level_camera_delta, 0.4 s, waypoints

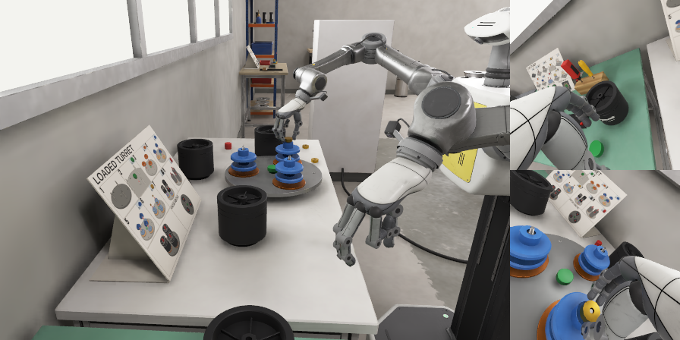R 127 416 1352, 0 100 1, -94 1 -34, 33, tips 14 26 134, 26 75 135, 7 75 135, -11 43 71. L 179 333 496, 0 100 0, 87 0 49, 71, tips 12 -8 134, 26 -94 135, 7 -94 136, -11 -44 71. Base. Camera 568, 0 38 93, 100 0 0

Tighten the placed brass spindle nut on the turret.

R500500500499500500488t501508500i500493500m500495500r500500500 L500500500500500500501t500500500i500500500m500500500r500500499 B500500500
